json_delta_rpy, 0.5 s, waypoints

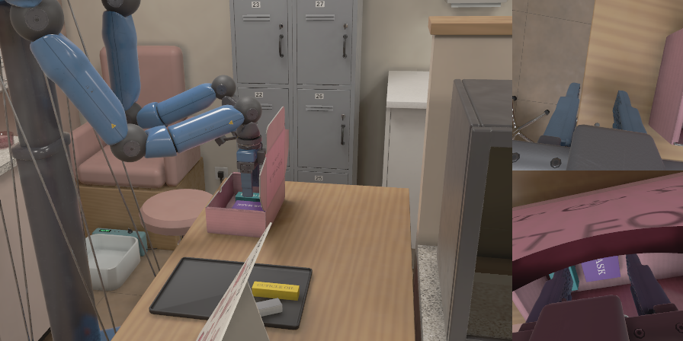R 493 35 78, 0 0 -100, -3 -100 0, 62. L 455 252 103, 41 -1 -91, -2 -100 0, 40. Base. Camera 857 -1396 730, -22 90 -38, 97 22 -3

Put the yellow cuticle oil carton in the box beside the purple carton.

{"right": {"position": {"x": -7.9, "y": -80.6, "z": 30.8}, "rotation": {"roll": 0.1, "pitch": -0.1, "yaw": 0.0}, "grip": 0.60}, "left": {"position": {"x": 0.0, "y": -0.1, "z": 0.0}}, "base": {"forward": -0.2, "left": 0.1, "turn_left": 0.0}}
